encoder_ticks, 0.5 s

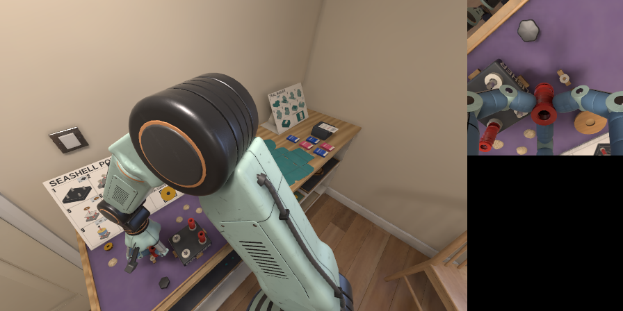R joints -26 22 115 -3 38 3, 388 193 971, -1 1 -100, 91 42 0, 19, tips 0 -19 132, 15 8 132, -14 8 132. Torso joints 308. Base. Camera 34 154 1571, 58 -50 -64, -65 -76 0
1754,2300,3359,2013,2479,2085,19,0,-19,132,15,8,132,-14,8,132,308,0,0,2048

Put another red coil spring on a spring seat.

1874,2304,3354,2020,2478,1959,5,0,-15,130,9,5,129,-8,5,128,308,0,0,2048
